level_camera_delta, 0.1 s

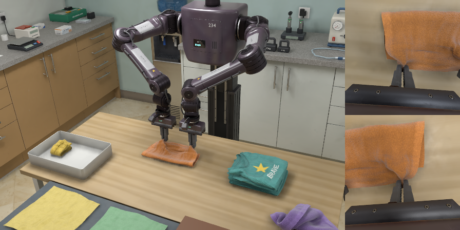R -86 945 1525, 0 100 0, -88 0 48, 4. L 44 945 1457, 0 100 0, -88 0 47, 4. Base. Camera 985, -2 47 88, 100 5 0

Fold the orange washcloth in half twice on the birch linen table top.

R496489494500500500499 L497488494500500500499 B500500500
